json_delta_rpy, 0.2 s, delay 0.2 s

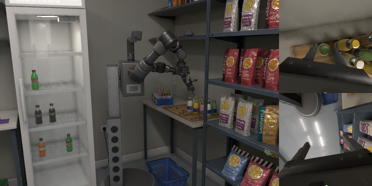R 398 -289 1203, -1 0 -100, 96 28 -1, 110. L 774 373 951, 49 -7 -87, -14 -99 0, 52. Base. Camera -184 -2096 1499, 14 97 -20, 99 -15 -2

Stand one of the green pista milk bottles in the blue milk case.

{"left": {"position": {"x": 0.1, "y": 0.1, "z": 0.5}, "grip": 0.17}}
